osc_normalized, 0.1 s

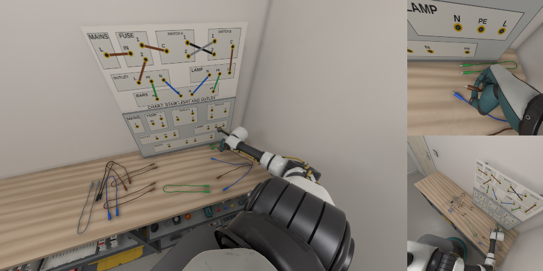R 406 -539 77, 16 41 -90, 60 -76 -24, 0, tips 17 35 106, 19 55 108, 7 45 63, -10 43 56, -22 42 51. Base. Head -43 43. Camera 50 -63 750, 53 -50 -68, -68 -73 0

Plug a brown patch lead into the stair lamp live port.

[0.023, -0.055, 0.029, -0.031, -0.004, -0.156, 1.00, 0.000, 0.000, 0.000, 0.000, 0.000, 0.000, 0.000, 0.000, 0.000, 0.000, 0.000, 0.000, 0.000, 0.000, 0.000, 0.000, 0.000, 0.000, 0.000, 0.000]
